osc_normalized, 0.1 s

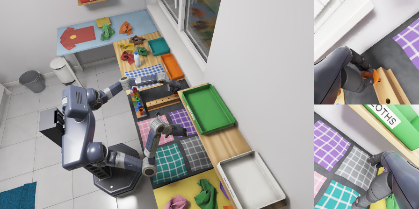R 558 -193 273, 0 0 -100, 100 0 0, 96, tips 15 -12 123, 21 106 124, 4 106 125, -13 107 122, -28 104 102. L 727 237 123, 1 0 -100, -100 0 -1, 8, tips 16 -33 124, 24 -54 126, 6 -58 126, -10 -41 58, -21 -40 53. Base. Camera 361 -652 1338, 12 56 -82, 95 -29 -6

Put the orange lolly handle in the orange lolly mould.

[0.000, 0.000, 0.000, 0.000, 0.000, 0.000, -1.00, 0.000, 0.000, 0.000, 0.000, 0.000, 0.000, 0.000, 0.000, 0.000, 0.000, 0.000, 0.000, 0.000, 0.000, 0.000, -0.024, -0.005, 0.096, 0.000, 0.000, 0.000, 1.00, 0.000, 0.000, 0.000, 0.000, 0.000, 0.000, 0.000, 0.000, 0.000, 0.002, -0.006, -0.006, 0.000, 0.000, 0.000, 0.000, 0.000, 0.000]
